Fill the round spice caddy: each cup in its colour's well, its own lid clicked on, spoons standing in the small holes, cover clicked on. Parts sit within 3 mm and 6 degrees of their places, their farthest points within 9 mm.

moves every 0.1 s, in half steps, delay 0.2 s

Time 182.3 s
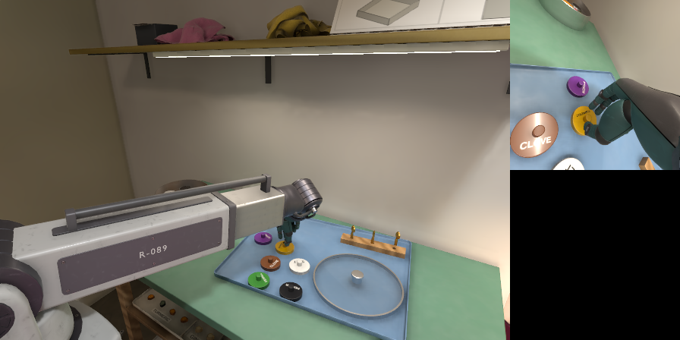C522 R518638442500600500479500598023t515529622i523568623m506567623r492532579l482533571e508586402

R500504502t500504500i500497500m500496500
Rt499504500m500496500
R500502502i500497500m500496500
hold
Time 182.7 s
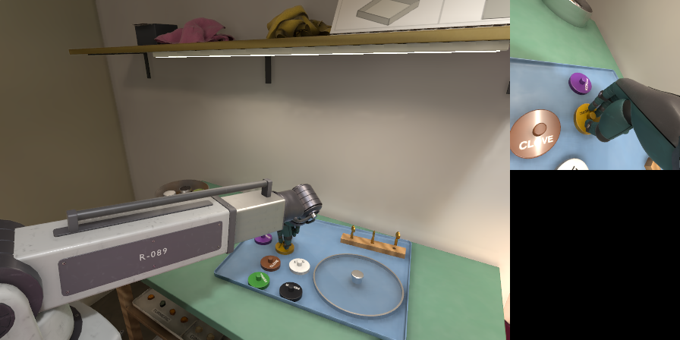C522 R519642442500600500479500598013t516535622i523565623m506561623r492532579l482533571e508588402

Rt500500499i500497500m500501500
Ri500497500
hold
Rt500499500i500501500m500499500
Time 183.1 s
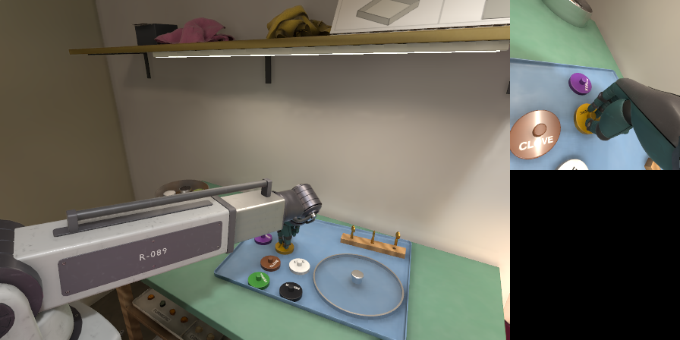C522 R518642442500600500479500598009t515536622i523562623m506560623r492532579l482533571e508588402

Rt501505499i500499500m500496499r500499498l501500499
Rt501510497i499496499m500494498r500499496l501499496
R500502502l502499496
Rt500510497i499495499m500495498r500499496l502499496
